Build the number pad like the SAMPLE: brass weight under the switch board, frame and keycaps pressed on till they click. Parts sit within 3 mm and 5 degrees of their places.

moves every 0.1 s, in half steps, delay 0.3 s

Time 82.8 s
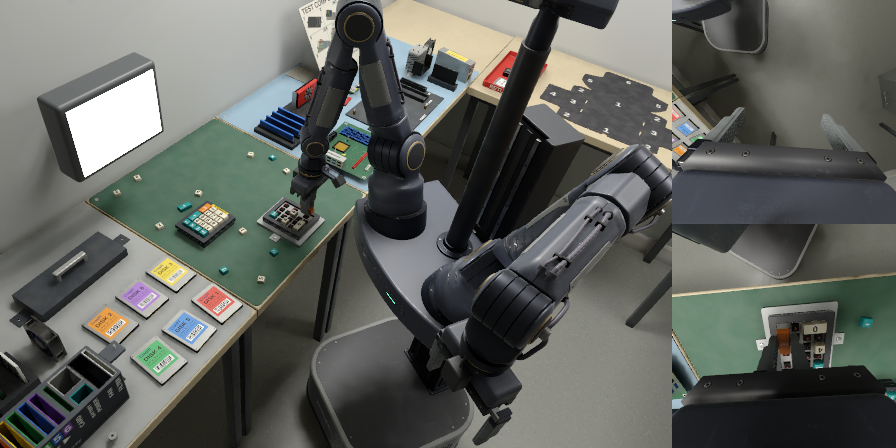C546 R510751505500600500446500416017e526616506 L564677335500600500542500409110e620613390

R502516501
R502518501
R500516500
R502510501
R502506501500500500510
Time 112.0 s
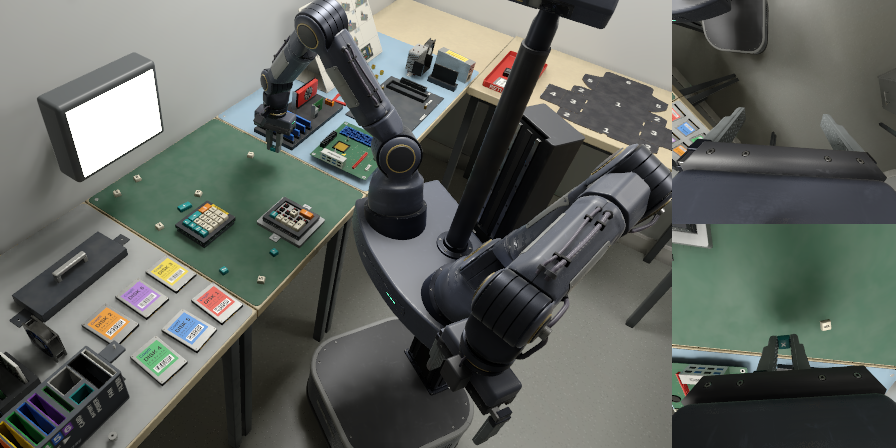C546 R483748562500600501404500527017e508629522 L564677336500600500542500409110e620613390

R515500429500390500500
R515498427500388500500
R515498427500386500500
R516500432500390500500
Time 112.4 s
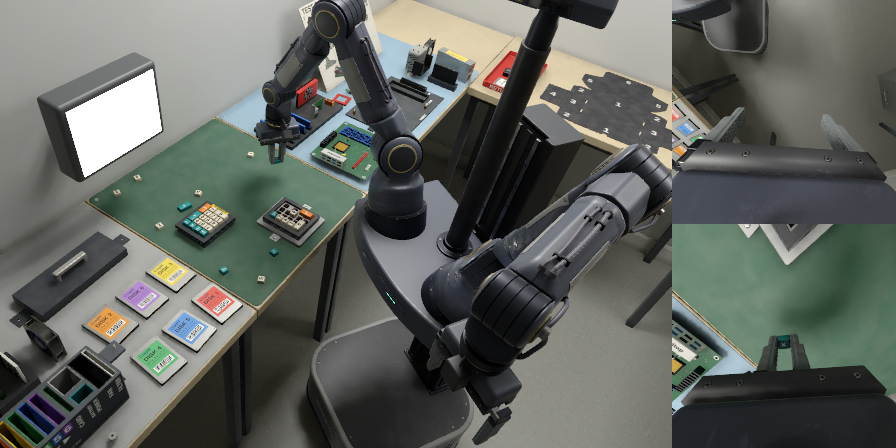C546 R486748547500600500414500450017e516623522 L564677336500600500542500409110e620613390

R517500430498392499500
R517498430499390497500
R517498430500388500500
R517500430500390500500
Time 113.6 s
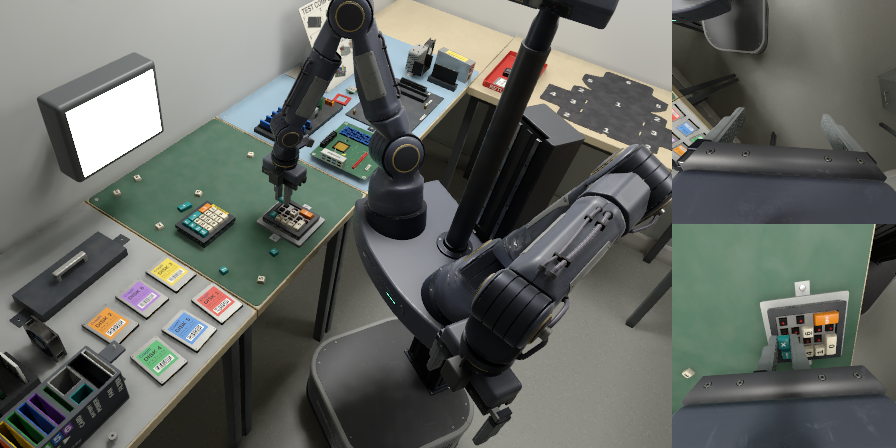C546 R493750509500600500583500445017e522619520 L564677335500600500542500409110e620613390

hold
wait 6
R501508503
R501516503499498502500
R501518503
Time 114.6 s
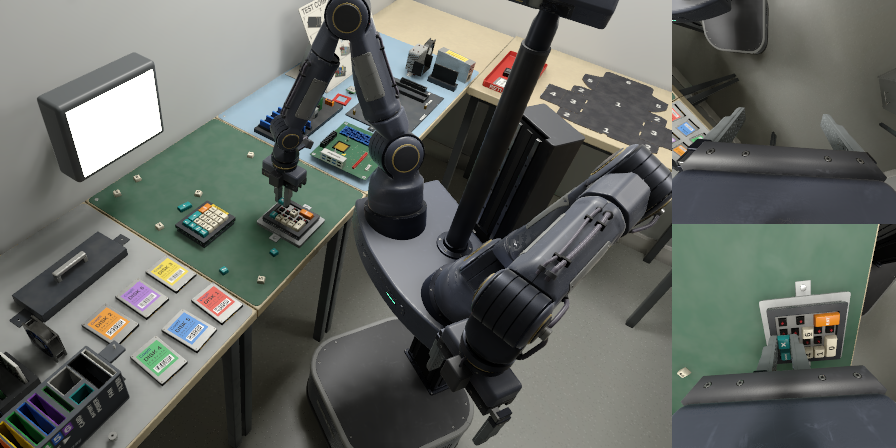C546 R493751509501600500584500445017e521620519 L564677335500600500542500409110e620613390

R504516501
R502512501
R501506503500500500510
R501502503500500500505
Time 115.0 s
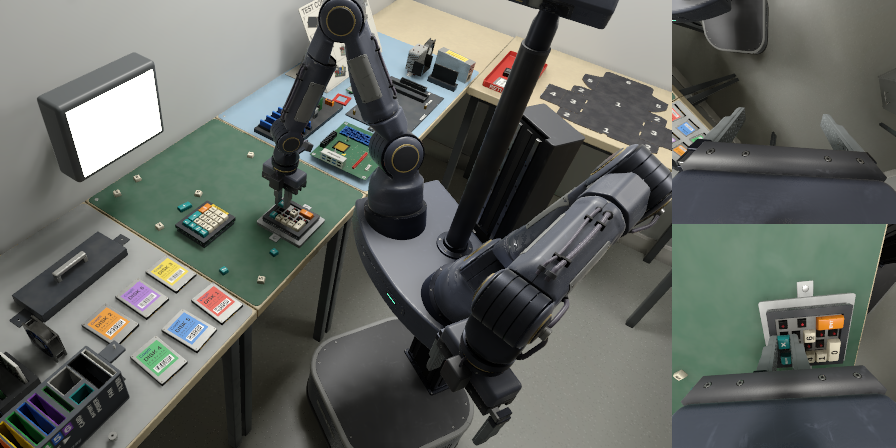C546 R493754510500600500584500446017e518621519 L564677335500600500542500409110e620613390

hold
hold
R502496501500500500497
R502488501
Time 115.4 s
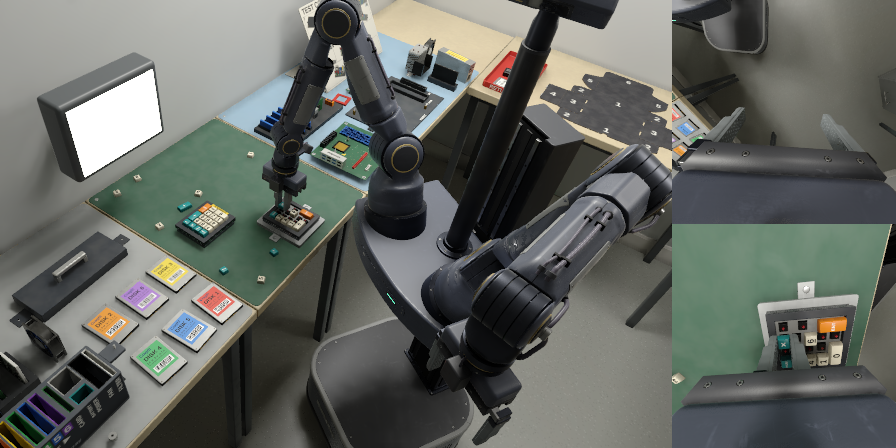C546 R493755510500600500584500446020e516622518 L564677335500600500542500409110e620613390

R502480501
R502484501
R500490500
hold
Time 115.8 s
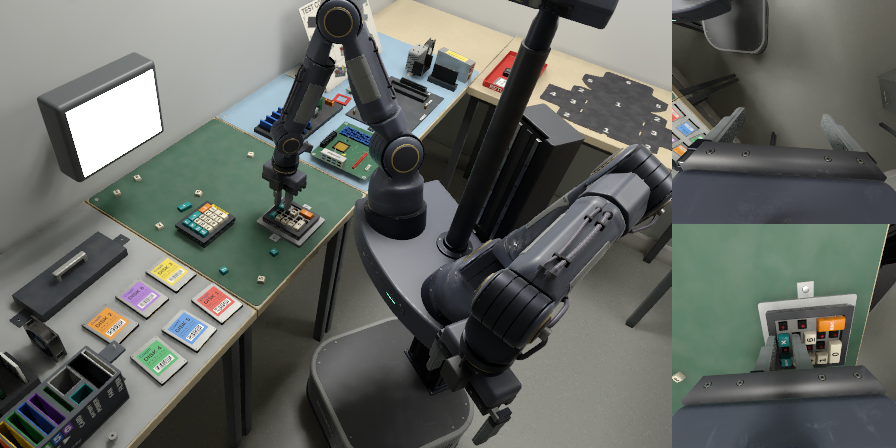C546 R493754510500600500584500446022e517622518 L564677335500600500542500409110e620613390

hold
hold
hold
hold
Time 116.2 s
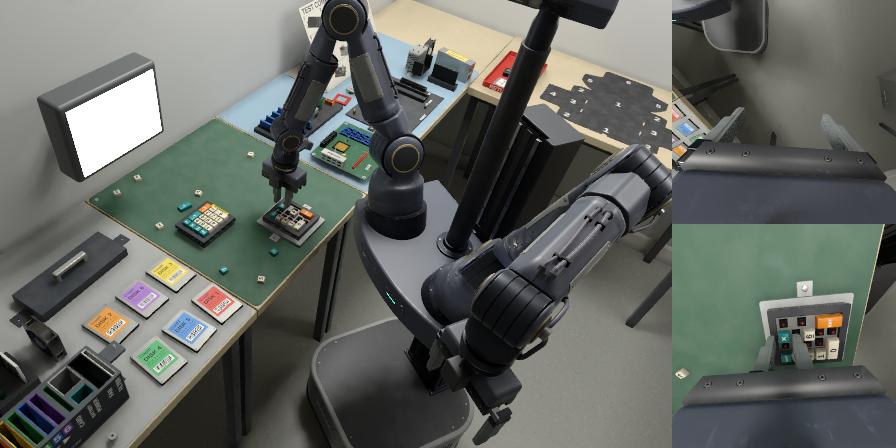C546 R493752510500600500584500446024e520620519 L564677335500600500542500409110e620613390

R502500501500500500483
hold
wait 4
R502502501
R504508501
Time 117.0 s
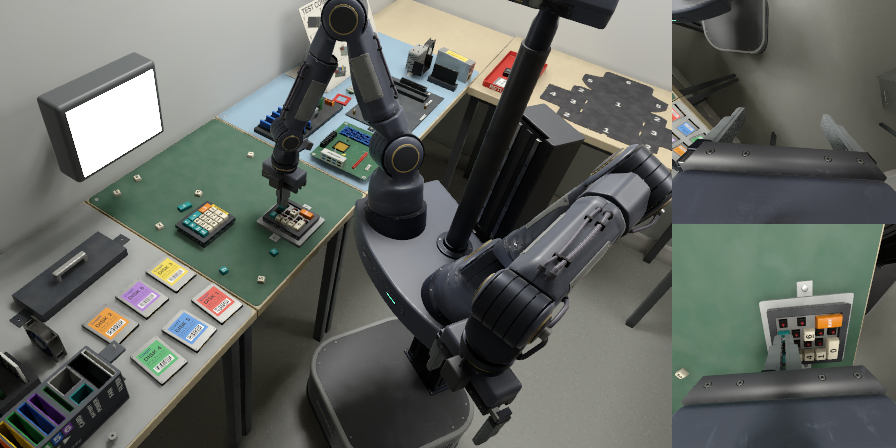C546 R493752509500600500584500446004e519620519 L564677335500600500542500409110e620613390

R504514501
R502516501
R502512501
R502512501
hold
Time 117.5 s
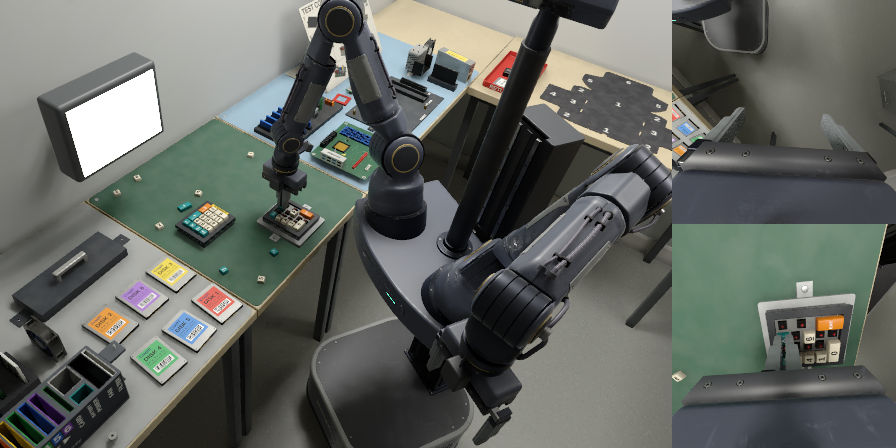C546 R493754509500600500584500446004e518621518 L564677335500600500542500409110e620613390

hold
R502496501
R501482498500500500526
R501474490500502500500
R500474475500504500500e521486488
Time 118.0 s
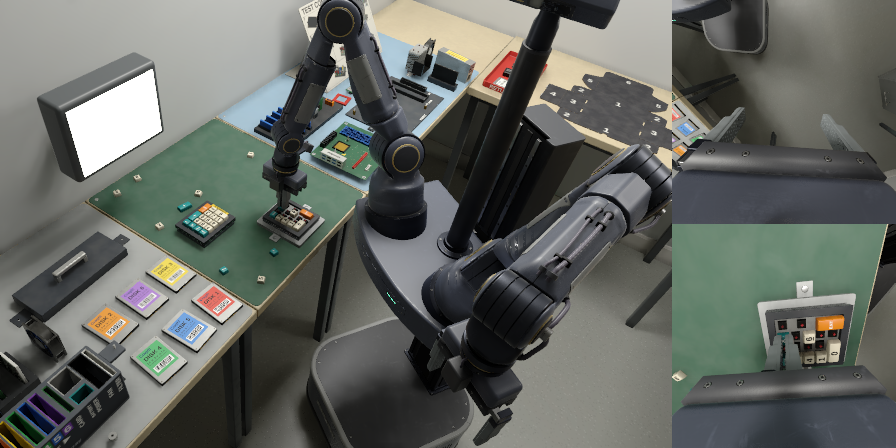C546 R493754509500600500584500446004e517621518 L564677335500600500542500409110e620613390

R499482451500508500500e507490471
R495486427500512500500
R495492408500514500500
R494498395500516500500
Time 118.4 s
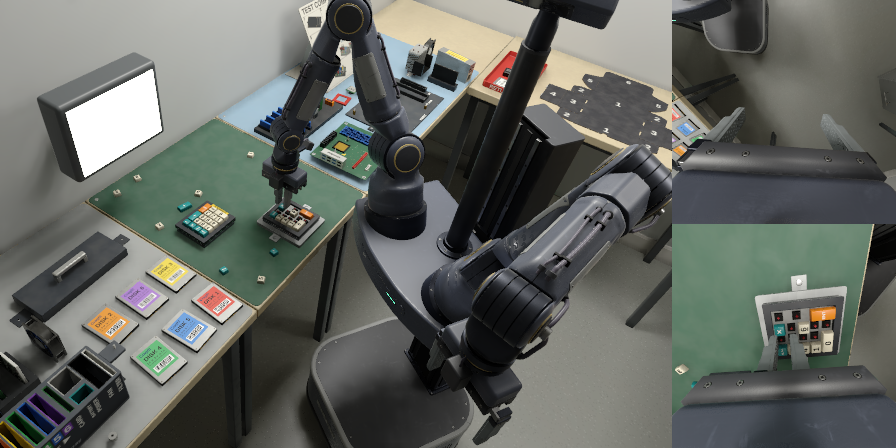C546 R493750506500600500583500444024e521619518 L564677336500600500542500409110e620613390

R496506398498516499500
R497514413498514499500
R497528438497510501500
R499540464
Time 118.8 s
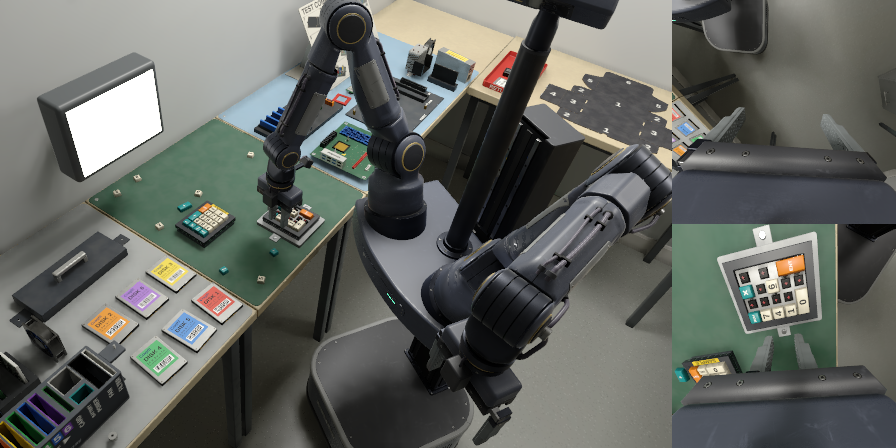C546 R491749486500600501577501436030e519619506 L564677335500600500542500409110e620613390

R501532485500502500500
R501518496
hold
R501500503
